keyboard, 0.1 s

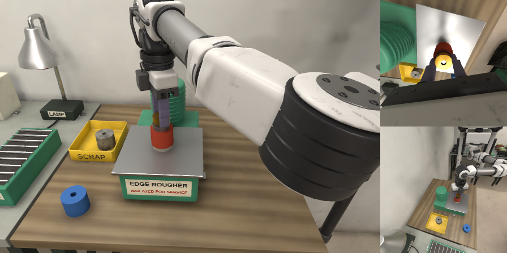R -61 295 487, 0 100 0, 39 0 -92, 36. Base. Camera 480, 1 55 84, 100 -2 0

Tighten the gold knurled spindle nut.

> e12 x10
